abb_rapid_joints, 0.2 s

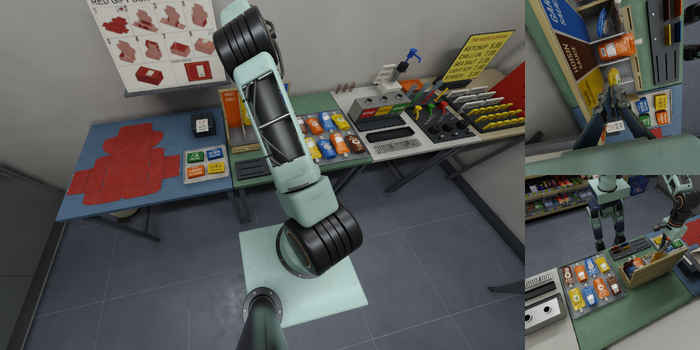R joints -18 54 -30 58 26 72 -99, 678 42 248, 2 0 -100, -100 -1 -2, 5. Torso joints 437. Base. Camera -15 121 756, 49 -10 -87, -20 -98 0
MoveAbsJ [-17.7,54.2,-30.0,58.2,25.5,72.1,-99.2], vmax, fine, tool0;
g_MoveTo 5.4;
Set_torso [437.1];
Set_base [0.0,0.0,0.0];

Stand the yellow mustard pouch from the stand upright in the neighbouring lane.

MoveAbsJ [-17.7,54.1,-30.0,58.2,25.5,72.2,-99.2], vmax, fine, tool0;
g_MoveTo 7.0;
